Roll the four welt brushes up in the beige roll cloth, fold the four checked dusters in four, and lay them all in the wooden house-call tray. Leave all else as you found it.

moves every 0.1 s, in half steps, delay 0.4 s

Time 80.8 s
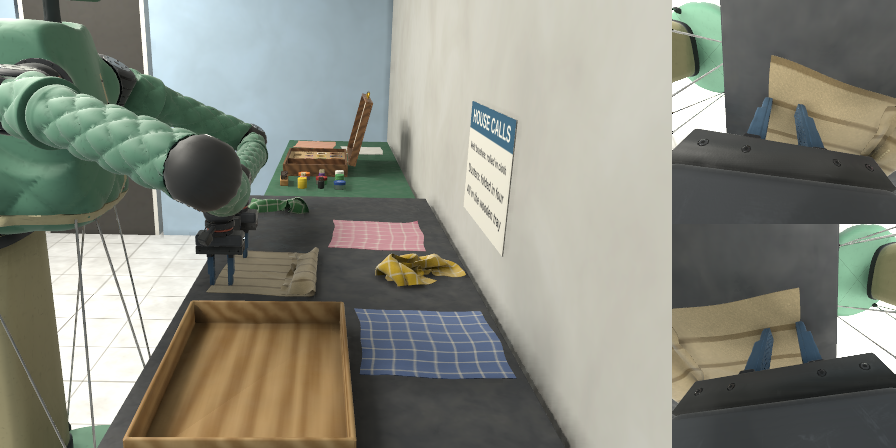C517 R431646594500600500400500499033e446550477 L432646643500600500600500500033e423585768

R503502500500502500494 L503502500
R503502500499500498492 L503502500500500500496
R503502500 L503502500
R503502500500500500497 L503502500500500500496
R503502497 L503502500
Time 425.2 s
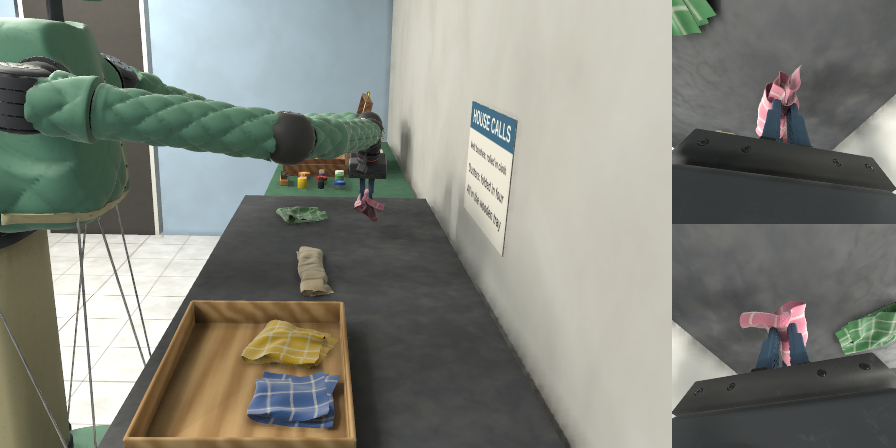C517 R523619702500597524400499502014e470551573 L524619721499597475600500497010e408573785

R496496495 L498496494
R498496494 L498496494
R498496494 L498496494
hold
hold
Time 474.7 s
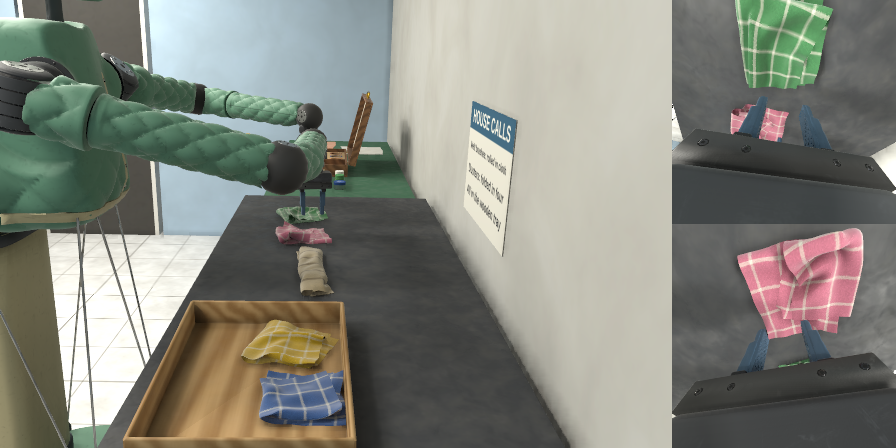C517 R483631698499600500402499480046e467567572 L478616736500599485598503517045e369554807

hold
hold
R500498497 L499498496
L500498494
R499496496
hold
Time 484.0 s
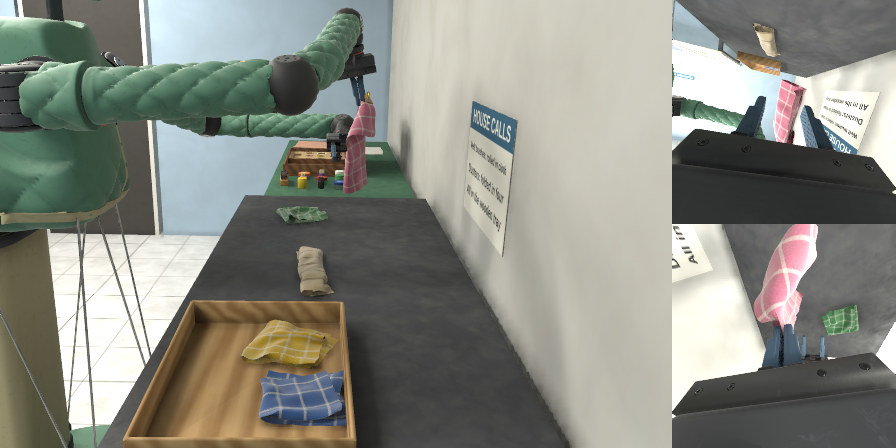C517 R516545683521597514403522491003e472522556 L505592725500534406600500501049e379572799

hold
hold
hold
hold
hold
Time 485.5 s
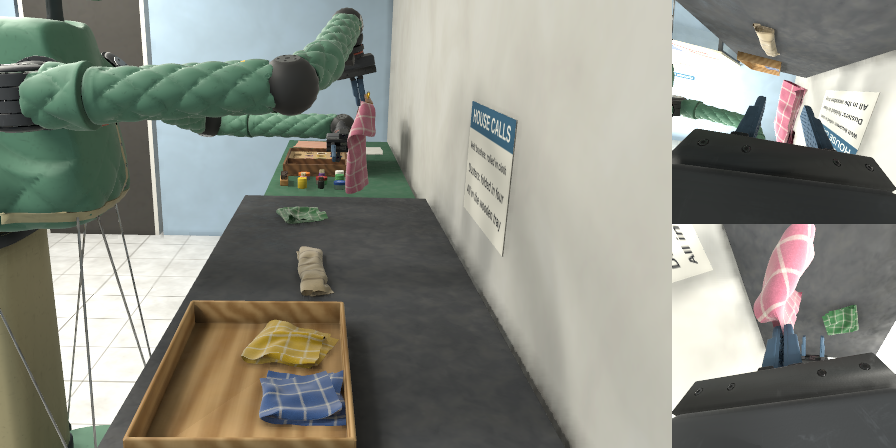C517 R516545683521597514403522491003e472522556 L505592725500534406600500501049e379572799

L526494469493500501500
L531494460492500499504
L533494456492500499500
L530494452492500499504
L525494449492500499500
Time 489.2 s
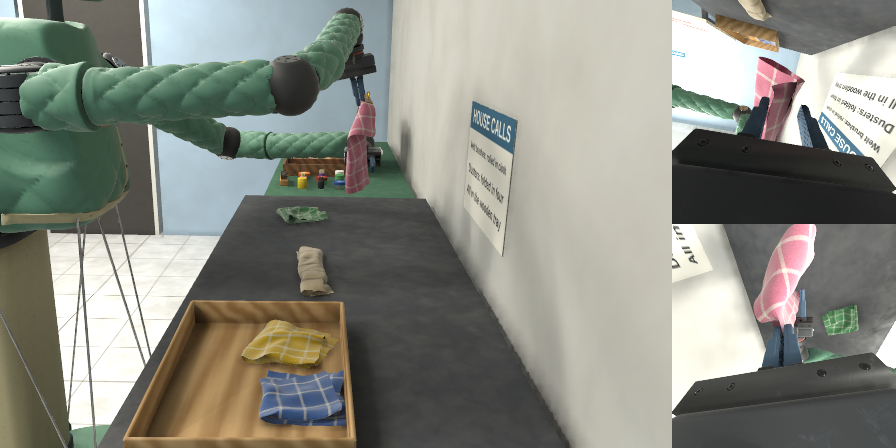C517 R516545683521597514403522491003e472522557 L520591684500517402600500500035e400589782

L499496498500500500495
hold
L499496498502500499495
hold
L497496497500500500496
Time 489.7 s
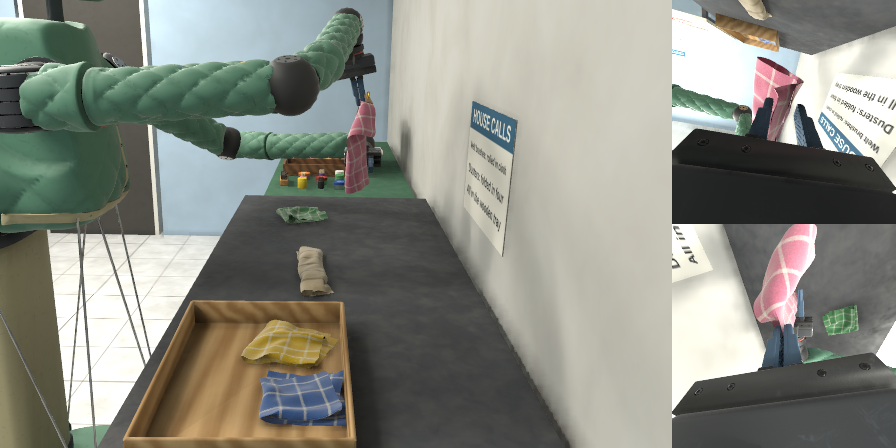C517 R516545683521597514403522491003e472522557 L520592684500517401600500500025e401589782

hold
hold
hold
L499496498500500500495
hold
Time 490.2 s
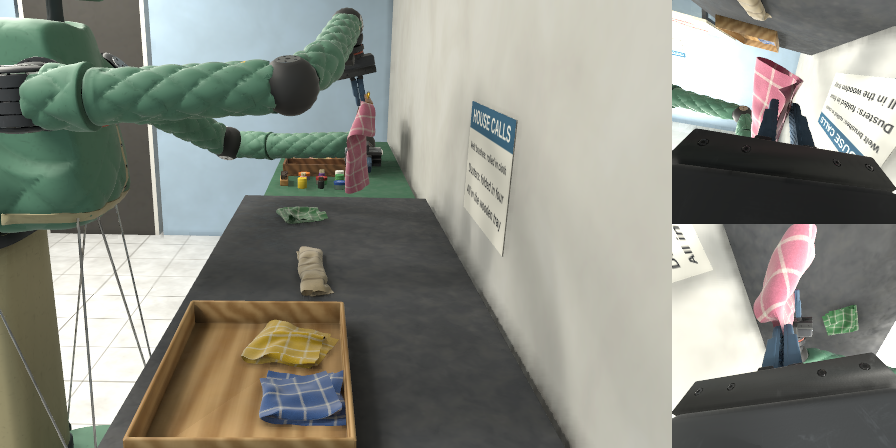C517 R516545683521597514403522491003e472522557 L520591684500517401600500500016e401589782

L499496498500500500497
hold
L497496497502500499497
hold
L497496497500500500500
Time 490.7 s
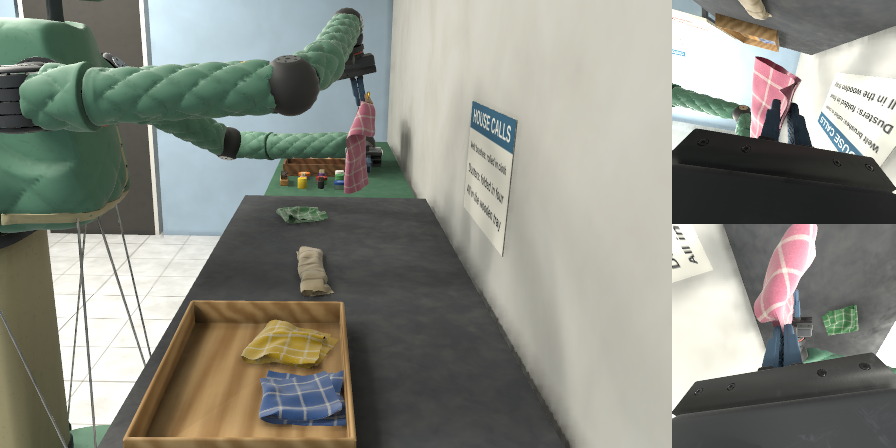C517 R516545683521597514403522491003e472522557 L520591685500517401600500500007e401589782

hold
L499496498500500500497
L497496500
hold
L497496497500500500505
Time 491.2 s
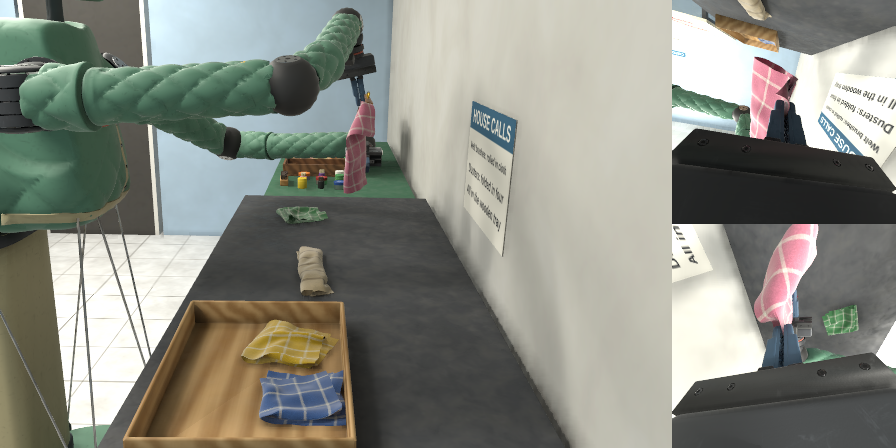C517 R516545683521597514403522491003e472522557 L520591684500517401600500500003e401589782

L497496497
hold
hold
hold
hold
hold
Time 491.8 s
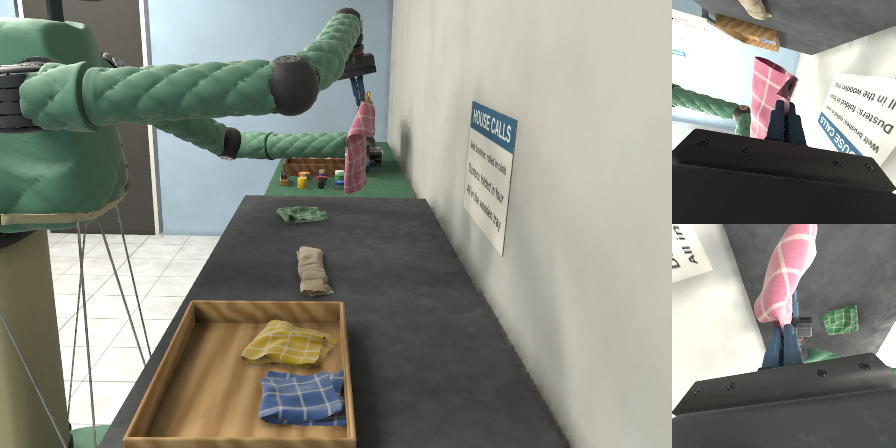C517 R516545683521597514403522491003e472522557 L520591684500517401600500500003e401589782

R503502495501500502500 L492502494501498504500
R511508491500500503500 L488506489502498511500
R518512487500502503500 L483510486504498517500
R521516484500502503500 L480512483506496522500
R527522482498502504500 L476514478505494524500
R530526479 L476514476505494527500e504492502
R530528479498502504500 L476516476506494529500
R530530477498502504500 L476516476508492530500
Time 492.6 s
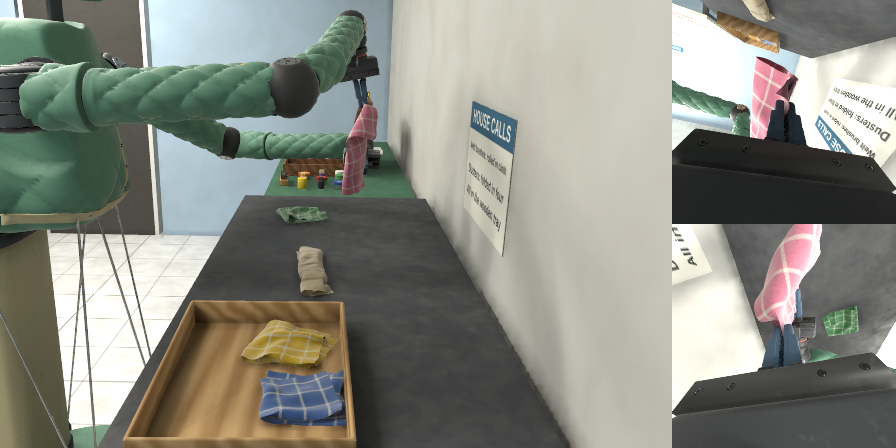C517 R519547682519597513402520491003e472524556 L518594683500519402600509502003e399588783

R528530478498502504500 L478516474508492530500
R529530475497502503500e501516513 L481512475508492530500
R527534476497502503500e501514513 L483510475509492529500e512502492
R526536475498502504500 L483512475511492528500e517486496
R526538472498502504500 L485512473512490529500e519478497
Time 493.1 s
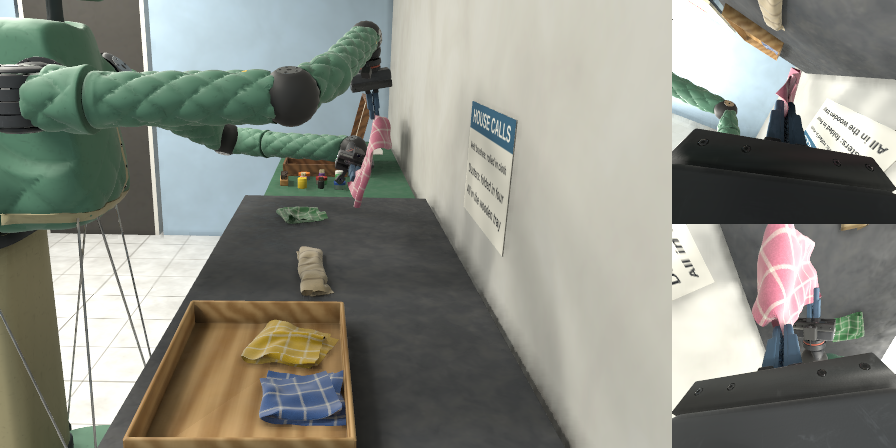C517 R528555677515598511402516492003e472529555 L512599677501524403593534509003e398585786

R528544471497502503500 L486512472513488531500e523480496
R529546469497502503500 L485514468513488531500
R526548469498502504500 L487512469515488529500
R525548468498502504500 L487510469516488531500
R522548470497502503500 L489508472515488529500
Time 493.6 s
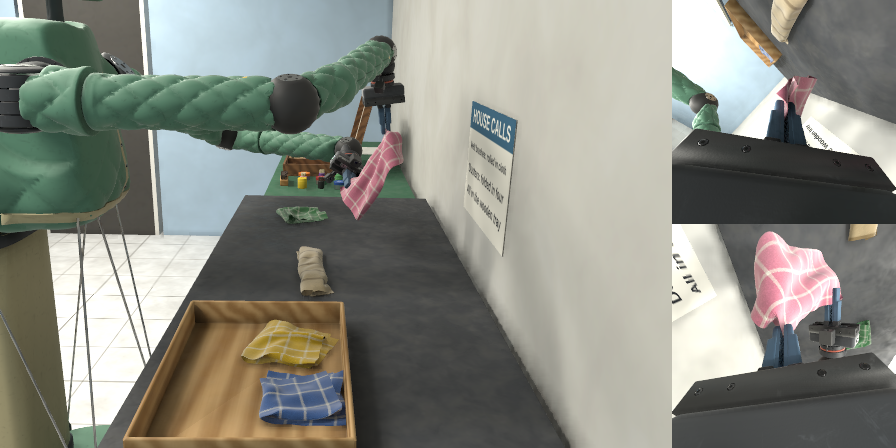C517 R535566671512599509401512493003e472532553 L509603670501533406580557521003e400580787

R519544473497502503500 L490506474514486528500
R516544473497504503500 L493504474515486527500
R513542475497504503500 L497500476514486525500
R513542475497502503500 L499498474514486525500e535480485
R513542475498502504500e499520517 L497498476515484524500
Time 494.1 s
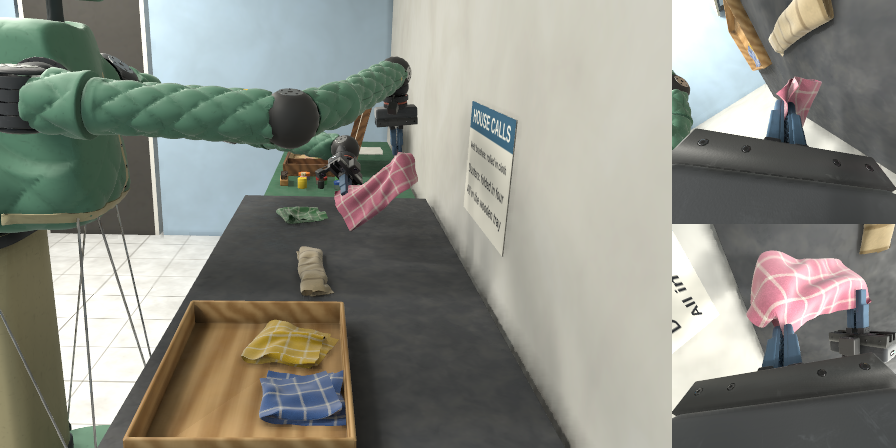C517 R543579663508599506401509495003e472539551 L506606663500545411559572537003e404574787

R512544474497502505500 L497498476515482524500
R509544474 L497498476515482524500
R507544475497502503500 L497498476515482524500
R509540477497502503500 L497498476514482522500
R509538479498502504500 L497498479514484519500
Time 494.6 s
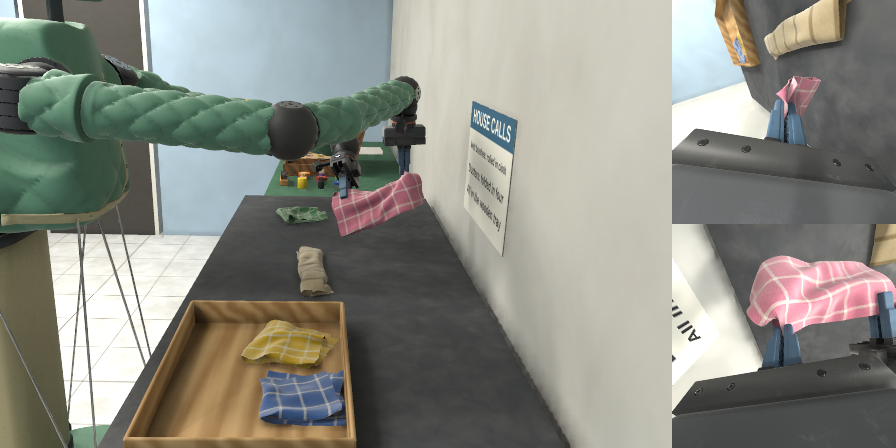C517 R547591657505600504400505497003e472544550 L506607657501556417535577553003e410568785

R506532482497502503500 L497498481513486518500
R504526483497502503500 L498496483512488516500
R502518487 L497496487508490512500
R501514489 L498496491507492508500
hold
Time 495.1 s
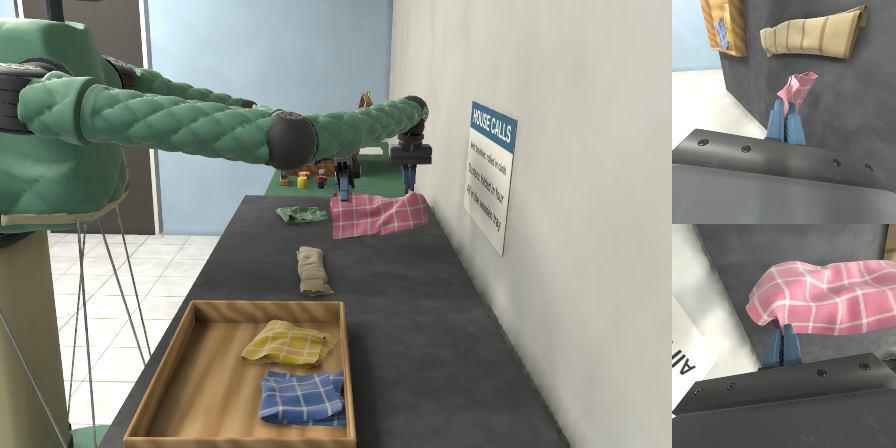C517 R550603652501600501400501499003e471550550 L506608652501566425511574566003e417563782

hold
hold
hold
hold
hold
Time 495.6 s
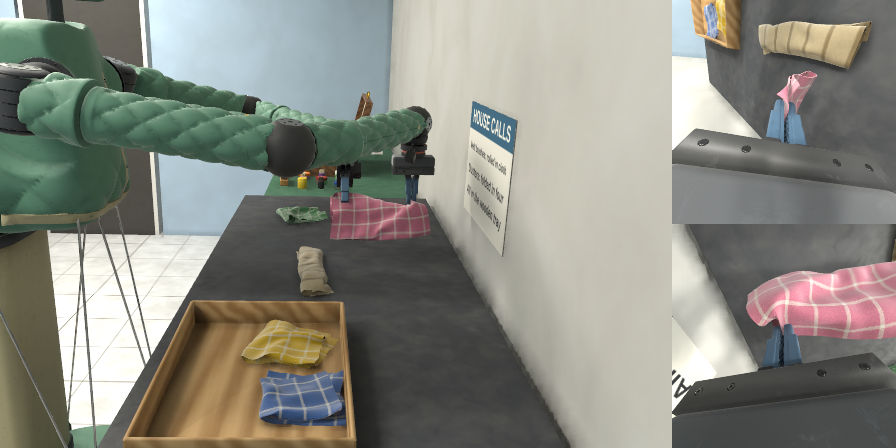C517 R551607650501600500400501499003e471552549 L506608649500571429500571571003e419561781

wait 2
R498512515 L498512515
R498528534e500512564 L497526537498500501500
R496542554498500501500 L497540558497500500500
R499544559 L497546566497500500500e471520515
R497550564 L497552566497500500500e471520515
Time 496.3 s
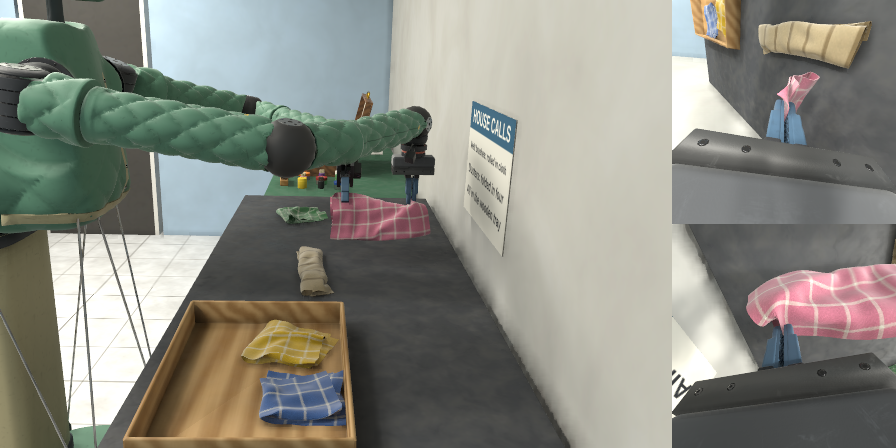C517 R551608650501600500400501499003e471552551 L506609650500571429500571571003e419561781

R497548561 L498552562497500500500e475520511
R497552561 L497552561497500500500e472526511
R496552562 L498552562494500500500e475526508
R495550565502500499500 L497552564494500500500
R495548565 L497548564494500500500
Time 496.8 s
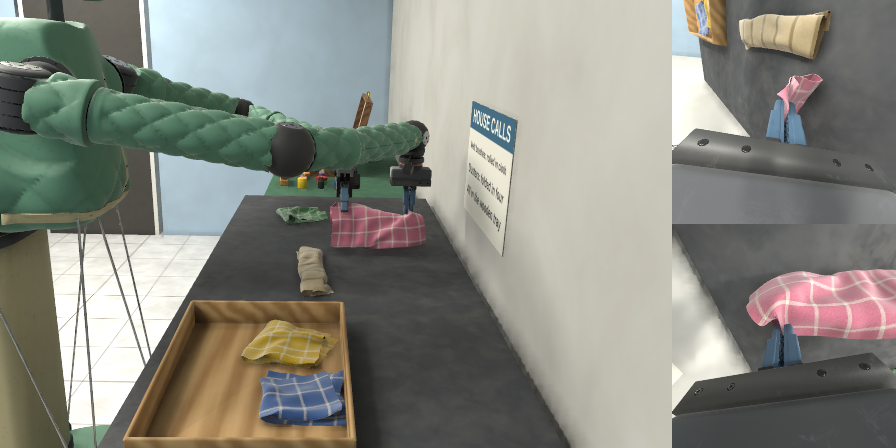C517 R551621666499600499400499499003e470557568 L506622667500568427500573568003e409565787

R495546558 L496542559
R495540552 L498536555497498500500
R494528542 L500528545
R493524538 L497524540
R492518531 L499516535
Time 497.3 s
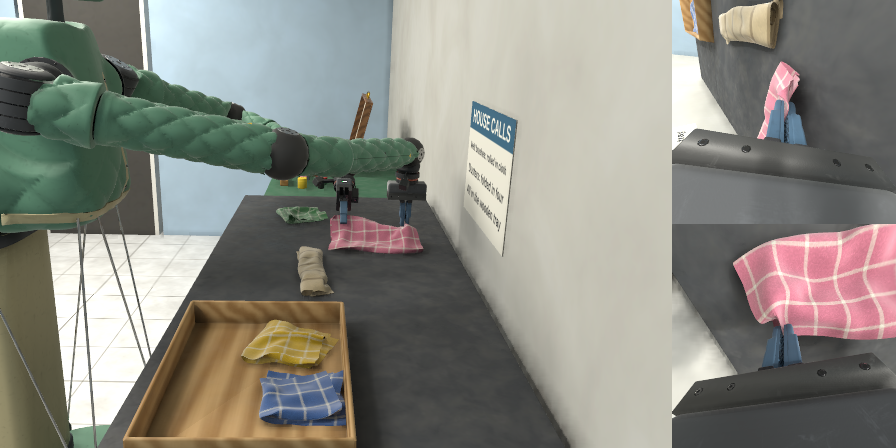C517 R551635683499600500400499499003e464563590 L506635684500565424500576565003e401569791

R490510519e458488601 L498512531
R490500504 L497504518
L498500504500500500500
hold
hold
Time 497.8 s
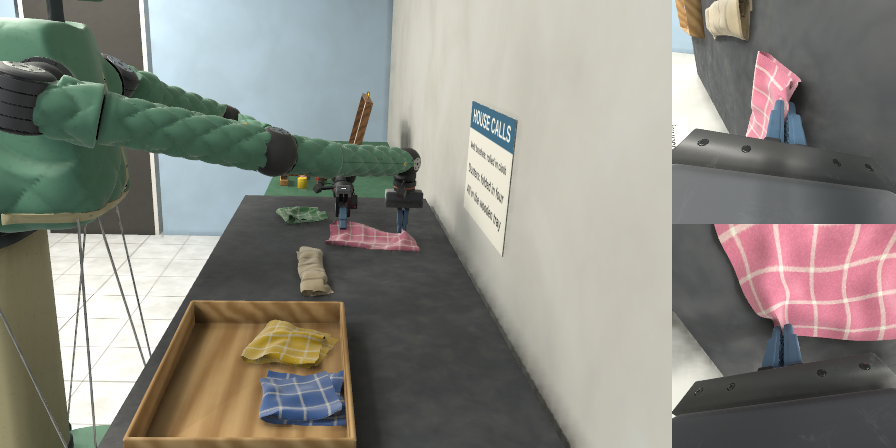C517 R550643693499600500400499499003e458563607 L506642695500564423500577564003e397571792

hold
L497496500
L497496500
R492496494503500500500
R495500497510500499500
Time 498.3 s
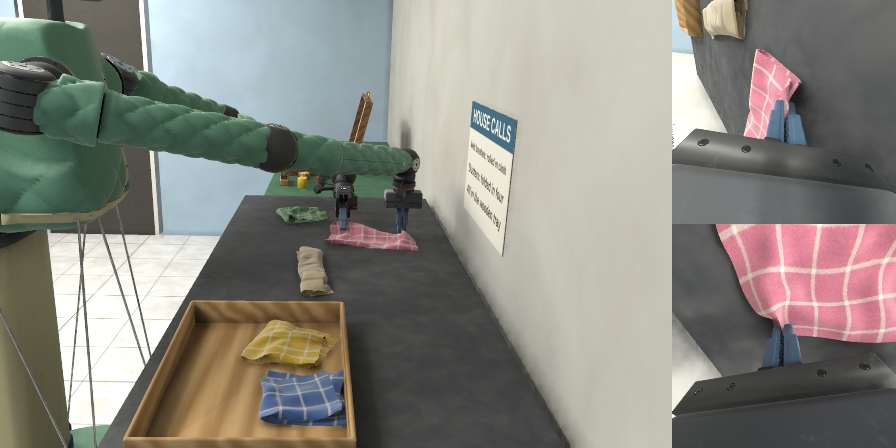C517 R551642694500600500400500499003e458562608 L506642696500564423500577564003e396571792

R496504498517500498500 L499498498
R494506500523500499500 L499500498
R494508500524500497500
R494506502521500497500 L497498500
R495502504516500500500
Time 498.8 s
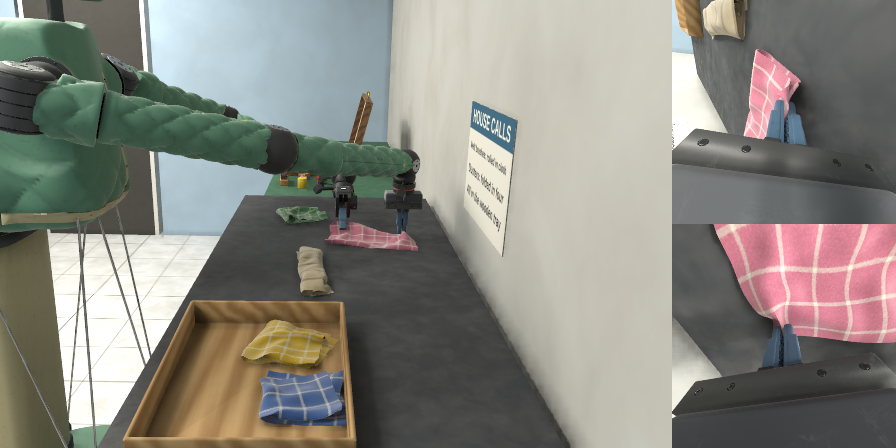C517 R551643694500600505400500499003e460564603 L506642696500564423500577564003e396571792

R496500501508500501500
hold
hold
hold
hold
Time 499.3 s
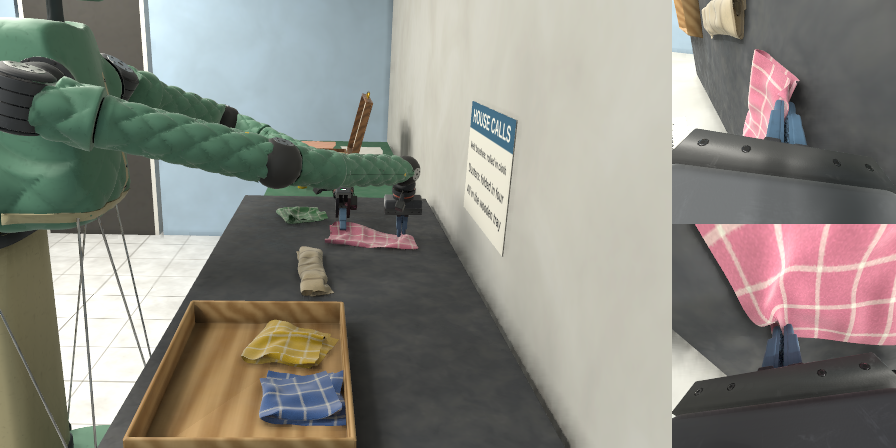C517 R551645695501598521400501499003e462569593 L506642696500564423500577564003e396571793

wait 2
R500498497500500500515
R503498497500500500511
R503498497
R503498497502500499517
R502498496
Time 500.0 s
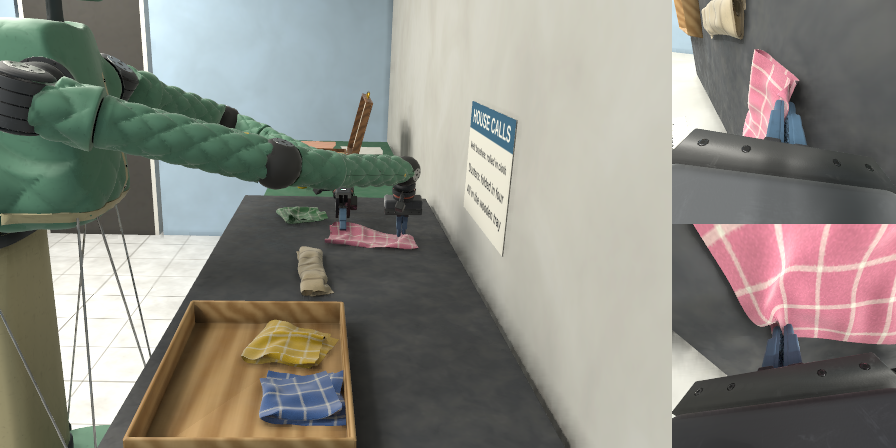C517 R551645695501598521400501499003e462569593 L506643696500564423500577564003e396571792

R503498495500500500514
R503498495
R503498497500500500507
R503498495
R502498496499500498507
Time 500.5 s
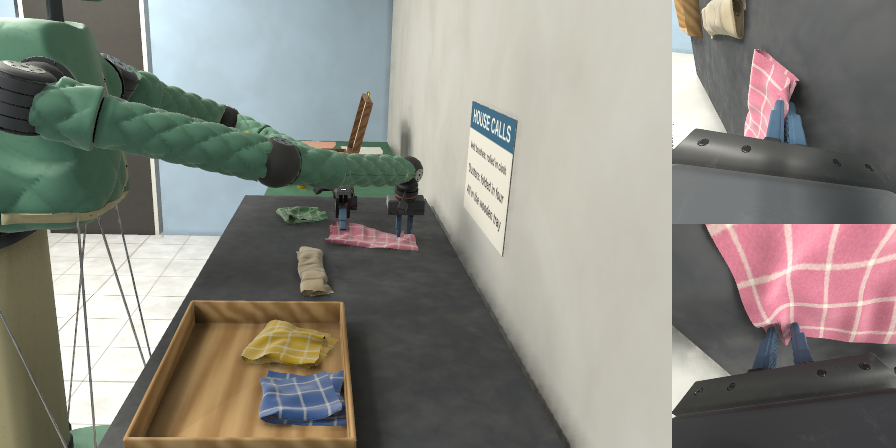C517 R553645695501598521400501499028e461568596 L506643696500564423500577564003e396571792

R502498496
R499498496500500500506
R500498494
R499498493500500500507
R496498493
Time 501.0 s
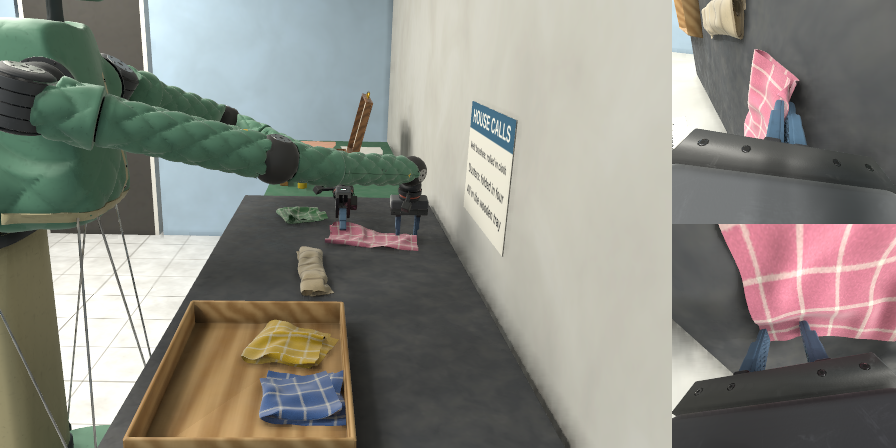C517 R555645695500598521400500499043e460567601 L506643696500564423500577564003e396571792

R495496491e479484552
R493494492e481484545 Le515502490
R495488491e478492545 L499496498502500499514
R492482494 L500492500502500499505
R491474492 L496492498501500502509
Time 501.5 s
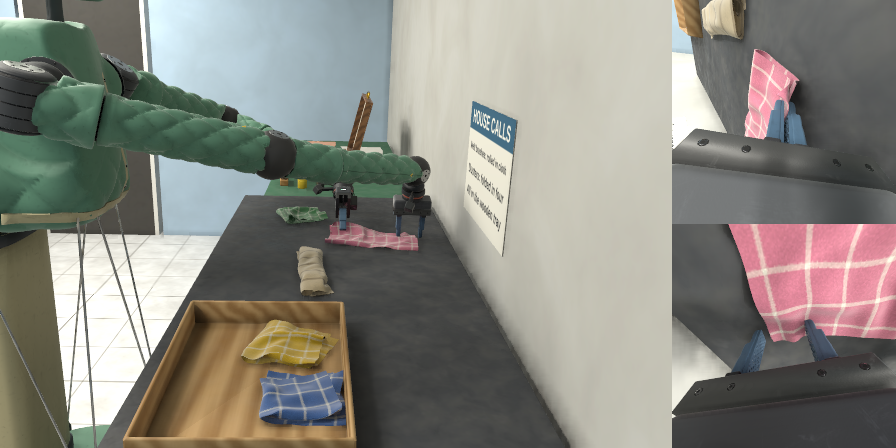C517 R557645695499598521400499499055e459565605 L506643696500564423500577564003e396571792

R489470491 L496488498
R488468486 L497486500500500500514
R491468487 L498488501
R492468488502500499505 L498488501
R490466488 L498486510
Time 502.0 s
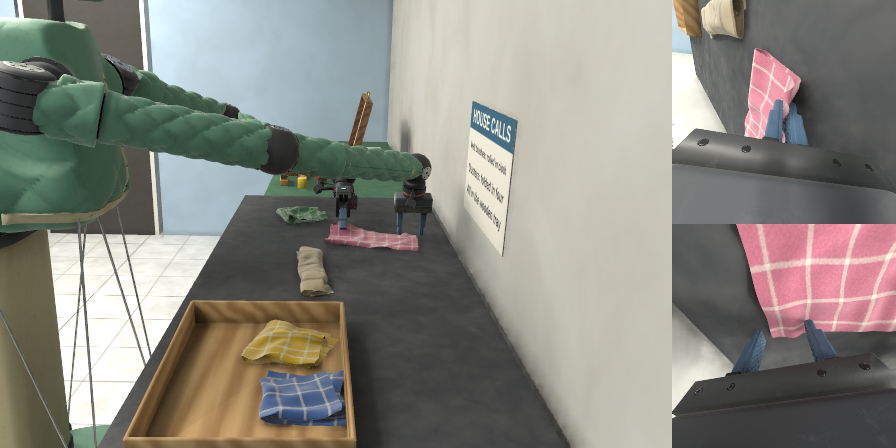C517 R557642695500598521400500499056e460562603 L506642696500565424499576565007e397569793

R486462483 L499482517
R484460479 L498482523
R484462479e503488495 L498480523
R480466477e505488490 L497476524
R476472476500500500504 L498472525
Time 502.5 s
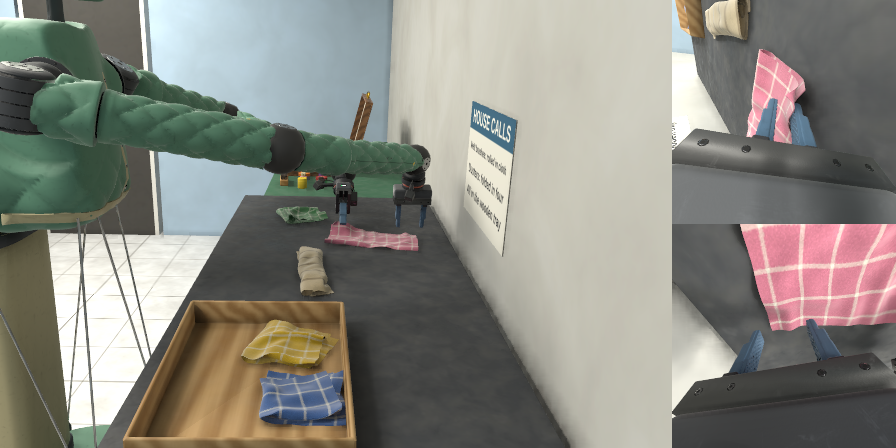C517 R556635692500598521400501499061e465560592 L506639699500564423500577564020e395568794

R472480474 L498472525
R475482474 L498474523
R484486482 L498482513
L498490504
hold
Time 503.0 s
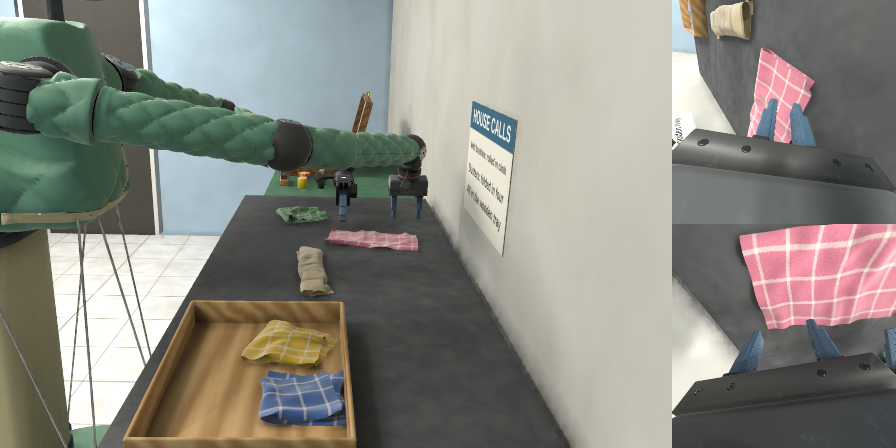C517 R551628687501598521400501499065e468556578 L506633705500564424500576564020e392565796

hold
hold
hold
hold
hold
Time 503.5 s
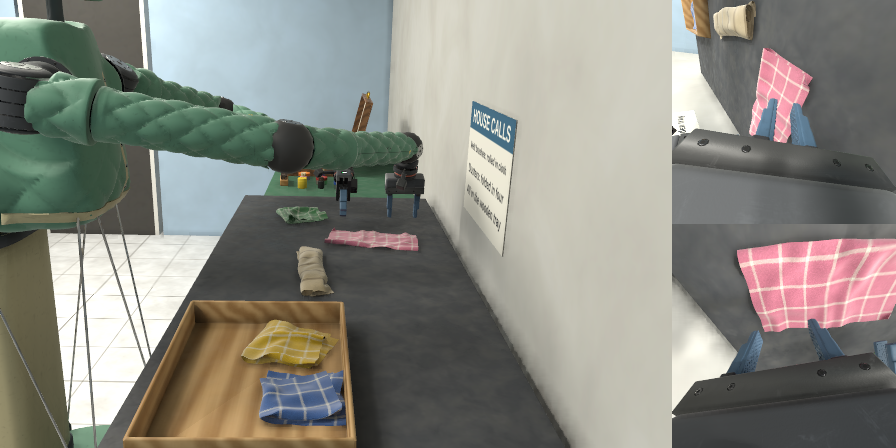C517 R549627685500598521400501499065e469555574 L506631708500564423500577564020e391564797

R495496497500502500503 L500494500503504497505
R492496494500502500505 L503492503505506493510
R488496492 L505490503508510491500
R485496492502502499503 L507490502511512488505
R484498490 L510488502511514485500
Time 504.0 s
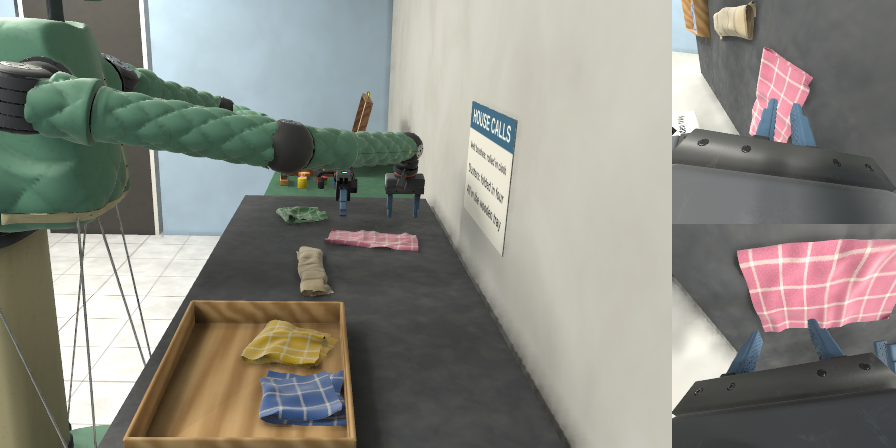C517 R549626685500598521400500500065e469555574 L506631708500565424501576565025e392564797

R484498488 L510488505512516484505
R482498489501502502500 L511488506512518484500
R480498489501502502505 L511486504514520483505
R481498487 L511490504514520483500
R481498487500502500500 L513490502514520483505
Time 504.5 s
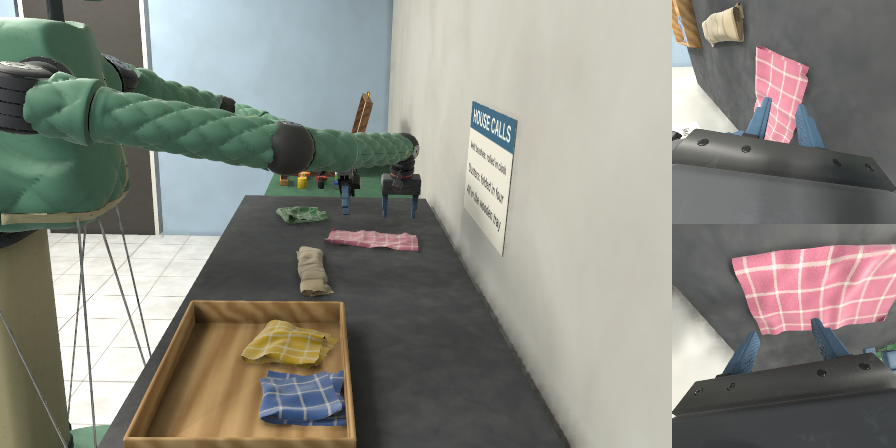C517 R546627683501598521400501501073e470556569 L508629709499571430517569570040e394563796

R482498489e498506507 L513492502512520484500
R481500490502502499504e501506507 L511494501511522485506
R484498490e500506506 L508498501511522485500
R484498490501502502503 L510498499511522485505
R484496490 L510496496511522485500e530504482
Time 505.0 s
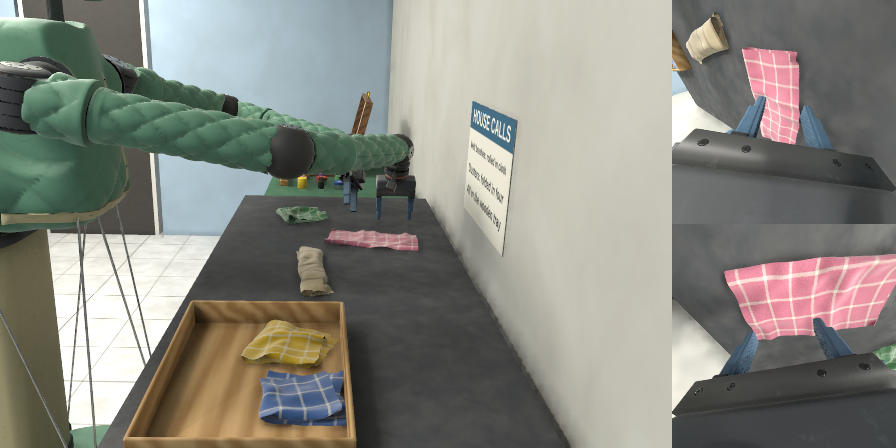C517 R542627680501598522400500503078e470556563 L512628710499579439540557572050e398561794

R482498489 L510498494511524485506e531504481
R482500489500502500500 L510498494511526485500e533504480
R482500489502502499504 L510498494508528485506
R482498489502502499500 L510496494510528484500
R482498489 L509500489511528485505
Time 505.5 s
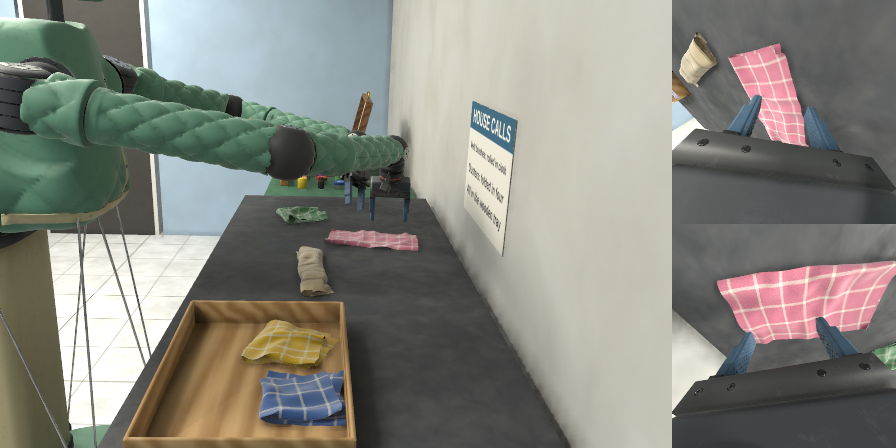C517 R538628678501597523400500504085e470556558 L515628710498585447561543567067e402561792

R484500490501502502500 L509498486511530485500
R484500490501502502505 L509500486509530486506
R484500490 L511500488508530485500
R484500490 L509500486508530485505
R483502493500502500500 L509498486509528486500
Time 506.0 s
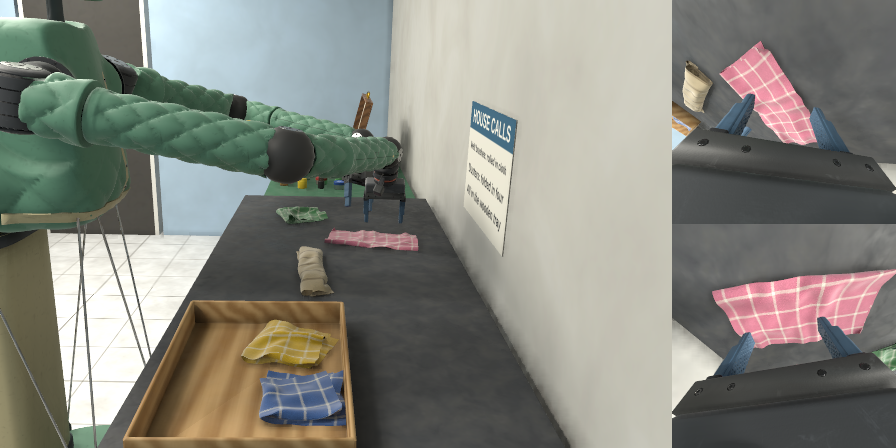C517 R534628676502597523400500506089e470556553 L518628708497589455581529551078e407561789

R485502492500502500504 L508498485509526489506
R485502492 L510498484508528488500e534504475
R486502493 L510500484508526488505e534502475
R488502495500502500500 L510500484509524489500
R487504498 L510500481508524491500
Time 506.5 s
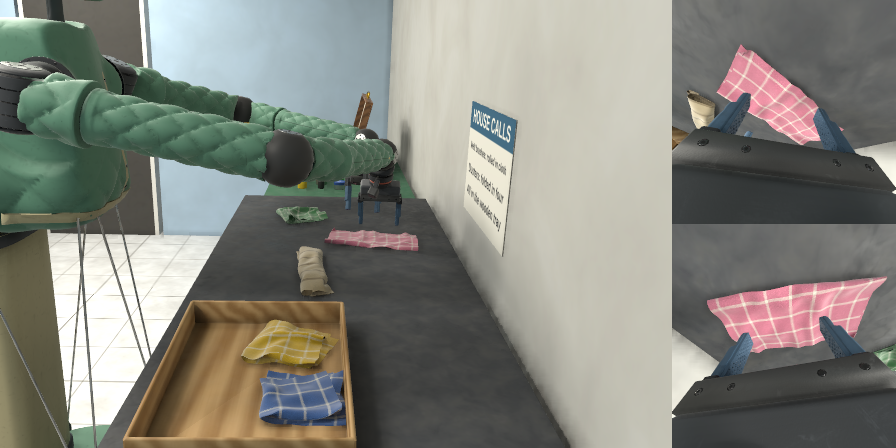C517 R531630674502597524400500508098e470557550 L522629705497593463594515529095e412562786

R487508501 L510506478508524493500
R489514502502502499505 L510514475508522493500
R490520504 L512524471509522492500
R491524505 L511530470508520493500
R491524505 L509530474506516495500
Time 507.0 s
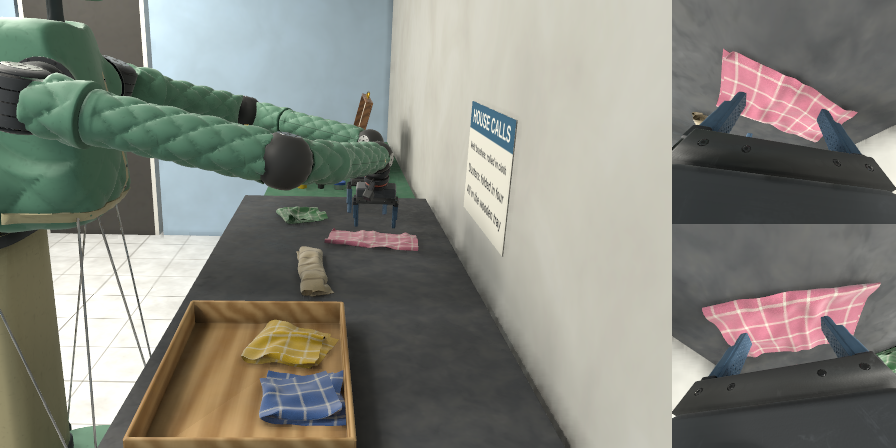C517 R528632673502597524400500508098e470559548 L525631701497595470600505508100e417562782

R493526504500500500505e497520527 L506528482505512496500
R493524501500500500505 L501524489
R496520498500500500497 L499522496
R497516497 L499518498
R499514498 L497514497
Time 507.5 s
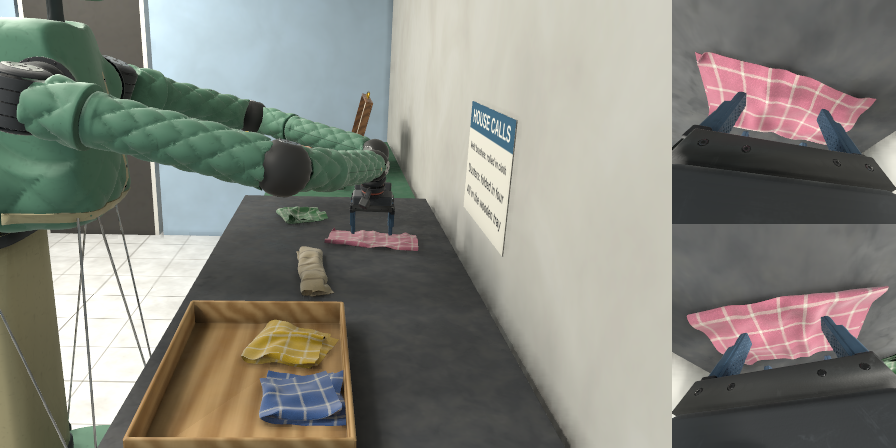C517 R526639675503597524400500509103e469562549 L528639695497597476600500491100e423565776

R499512498 L497512497
R499510498 L497510497
R499506498 L497506497
R497504497 L499502498e511504488
R497502497 L499502498
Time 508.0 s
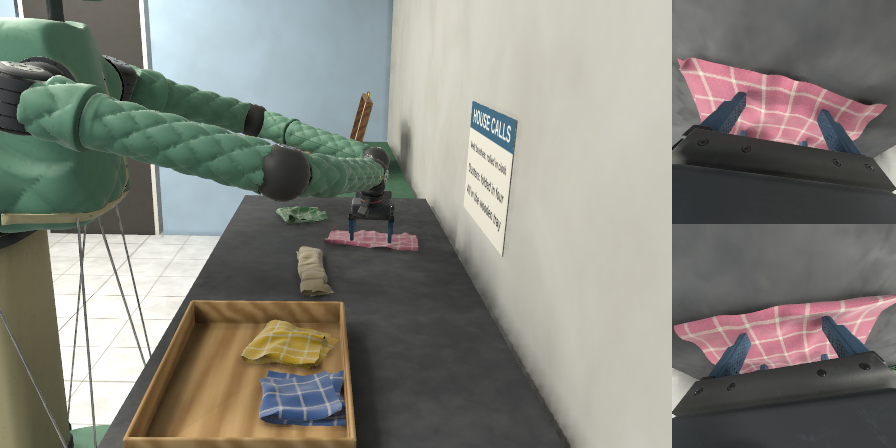C517 R526644675502597524400500509100e468565550 L528644694498597476600500491100e423568775

hold
hold
hold
R499500498500500500490 L499502498499500498490
R500500497500500500490 L502502499499500498490
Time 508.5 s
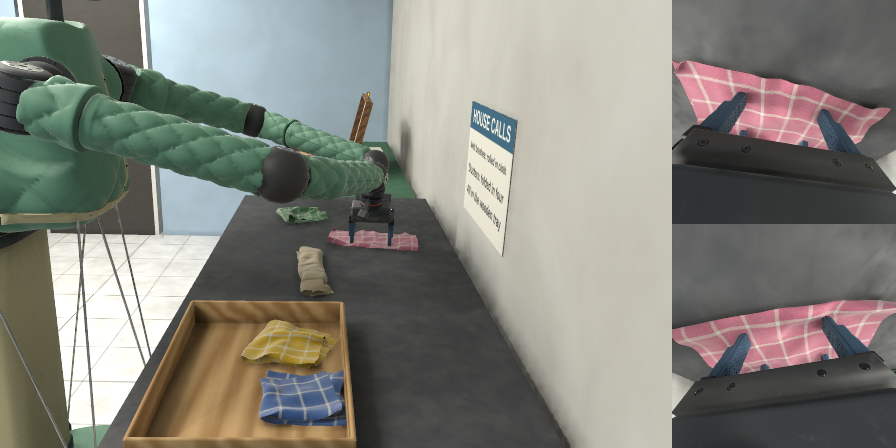C517 R526645675502597524400500509100e468566550 L528645694497597476600500491100e424567775

R502500499500500500490 L502502499500500500490
R502500499500500500490 L502502499502500499490
R502500499500500500490 L502502499502500499490
R500500497500500500490 L502502499500500500490
R500500497 L502502499500500500493
R503500497 L502502499500500497490
